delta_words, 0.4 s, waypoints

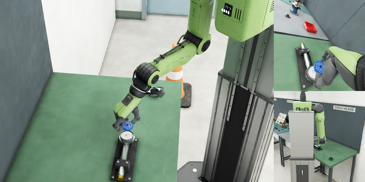R -33 1100 1076, 0 100 0, -80 0 -60, 25, tips 16 19 107, 17 74 107, 6 45 65, -10 42 57. Camera 1207, 0 65 76, 100 0 0

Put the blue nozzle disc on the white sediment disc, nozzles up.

R down 34 away 1 tipaway 0 close 15t501504499i501496499m500500500r500499501
